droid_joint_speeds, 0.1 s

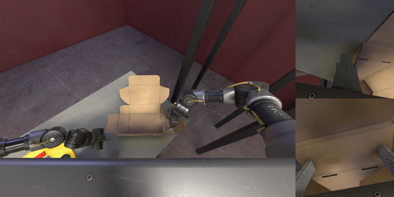R joints 64 28 -109 95 -46 -18 57, 425 -139 17, -1 25 -97, -100 -2 0, 109. L joints 24 63 -78 122 -23 -22 25, 290 225 62, 19 -56 -81, 98 12 14, 0. Torso joints 880. Base. Head 0 56. Camera 118 0 764, 56 0 -83, 0 -100 0

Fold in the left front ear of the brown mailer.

[0.00, 0.00, 0.00, 0.00, 0.00, 0.00, 0.00, 0.00, -0.02, -0.21, 0.00, -0.22, 0.01, -0.01, -0.06, 0.99, 0.001, 0.000, 0.000, 0.00, 0.00, 0.00]
